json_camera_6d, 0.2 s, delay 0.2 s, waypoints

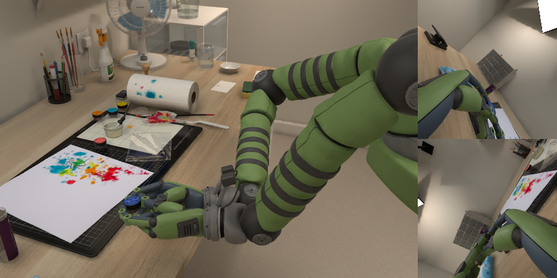R -145 143 831, -69 25 -68, -72 -32 62, 17, tips 16 20 147, 15 65 144, 7 37 69. L -144 128 827, -74 -20 64, 67 -32 67, 16, tips 16 -20 147, 14 -67 144, 6 -36 67. Camera 646, 1 -87 -50
{"right": {"position": [-0.145, 0.143, 0.831], "rotation": [0.067, -0.915, -0.399, -0.719, -0.321, 0.616], "gripper": 0.017, "thumb": [0.016, 0.020, 0.147], "index": [0.015, 0.065, 0.144], "middle": [0.007, 0.037, 0.069]}, "left": {"position": [-0.144, 0.128, 0.827], "rotation": [-0.073, -0.924, -0.375, 0.672, -0.324, 0.666], "gripper": 0.016, "thumb": [0.016, -0.020, 0.147], "index": [0.014, -0.067, 0.144], "middle": [0.006, -0.036, 0.067]}}

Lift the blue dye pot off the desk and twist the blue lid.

{"right": {"position": [-0.146, 0.143, 0.831], "rotation": [0.068, -0.915, -0.399, -0.716, -0.323, 0.619], "gripper": 0.003, "thumb": [0.016, 0.032, 0.147], "index": [0.017, 0.048, 0.138], "middle": [0.007, 0.037, 0.067]}, "left": {"position": [-0.144, 0.128, 0.826], "rotation": [-0.070, -0.924, -0.377, 0.652, -0.329, 0.684], "gripper": 0.001, "thumb": [0.016, -0.043, 0.146], "index": [0.017, -0.042, 0.135], "middle": [0.007, -0.036, 0.066]}}
